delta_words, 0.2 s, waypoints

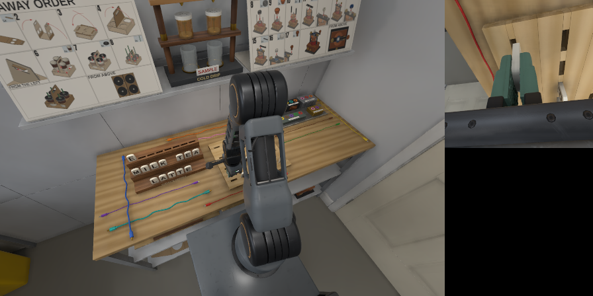R 42 717 421, 0 100 1, -40 0 92, 7. Base. Camera 804, 0 79 62, 100 0 0

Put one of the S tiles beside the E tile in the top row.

R left 41 up 20 away 6 tipleft 1 close 7 B500500500
